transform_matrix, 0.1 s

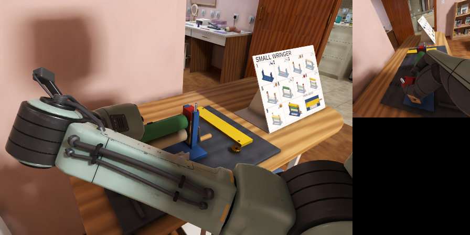R 671 271 181, 76 -1 -65, -3 -100 -2, 15, tips 20 31 149, 21 74 150, 8 54 76, -13 51 67. Base. Camera 219 388 474, 71 -48 -51, -55 -84 2
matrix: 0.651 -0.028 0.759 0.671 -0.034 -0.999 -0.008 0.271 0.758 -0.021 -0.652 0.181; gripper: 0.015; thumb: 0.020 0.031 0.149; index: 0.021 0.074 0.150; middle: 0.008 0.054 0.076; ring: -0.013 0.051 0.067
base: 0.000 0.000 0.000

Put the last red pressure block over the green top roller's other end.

matrix: 0.651 -0.028 0.759 0.671 -0.035 -0.999 -0.007 0.271 0.758 -0.022 -0.652 0.177; gripper: 0.000; thumb: 0.022 0.051 0.144; index: 0.024 0.055 0.144; ring: -0.013 0.051 0.068
